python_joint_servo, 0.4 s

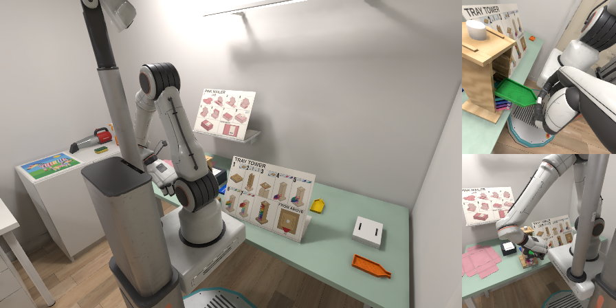R joints -87 13 126 -40 94 159, 156 285 960, 21 0 -98, 2 -100 1, 3, tips 24 49 154, 26 83 156, 9 64 89, -14 60 80, -31 59 72. Torso joints 571. Base. Camera -308 -504 1561, 66 62 -42, 66 -75 -5
arm.servo_j([-1.523, 0.233, 2.198, -0.702, 1.634, 2.767])
arm.gripper.move(0.003)
arm.move_thumb(0.024, 0.049, 0.154)
arm.move_index(0.026, 0.083, 0.156)
arm.move_middle(0.009, 0.064, 0.089)
arm.move_ring(-0.014, 0.060, 0.080)
arm.move_little(-0.031, 0.059, 0.072)
torso.move(0.571)
base.move(0.000, 0.000, 0.000)

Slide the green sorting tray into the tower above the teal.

arm.servo_j([-1.514, 0.232, 2.199, -0.711, 1.633, 2.764])
arm.gripper.move(0.000)
arm.move_thumb(0.026, 0.063, 0.147)
arm.move_index(0.028, 0.070, 0.150)
arm.move_middle(0.009, 0.063, 0.090)
arm.move_ring(-0.014, 0.061, 0.079)
arm.move_little(-0.030, 0.059, 0.072)
